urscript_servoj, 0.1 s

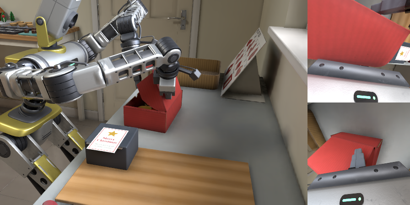R joints 102 25 -86 67 -57 85 -148, 521 -46 127, -9 52 -85, 20 -83 -53, 0. L joints 130 16 -103 101 114 -71 86, 407 -26 143, 28 -17 -95, 5 -98 19, 0. Torso joints 222. Base. Camera 731 -891 480, -27 87 -40, 95 31 2
servoj([1.7877, 0.4402, -1.4959, 1.1677, -0.9916, 1.4807, -2.5839]) # right
rq_move(255) # right
servoj([2.2766, 0.2866, -1.7969, 1.7685, 1.9811, -1.2335, 1.4989]) # left
rq_move(255) # left
set_torso([0.222])
set_base([0.000, 0.000, 0.0000])

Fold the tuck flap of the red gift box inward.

servoj([1.7982, 0.4404, -1.4923, 1.1448, -0.9979, 1.4922, -2.6002]) # right
servoj([2.3006, 0.3028, -1.7801, 1.8273, 1.9894, -1.2345, 1.5442]) # left
set_base([0.000, 0.000, 0.0003])
